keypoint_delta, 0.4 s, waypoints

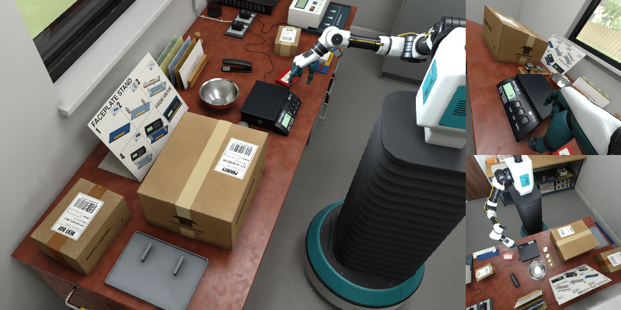R 273 1166 1302, -14 97 -22, -94 -19 -27, 49, tips 15 4 125, 15 90 125, 6 44 74, -10 40 66, -21 40 60. Base. Camera 1284, -1 79 62, 100 1 0

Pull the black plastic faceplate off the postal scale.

R502514512513489458501509534t500500500i500500500m500500501r500500500l500499500 B500500500
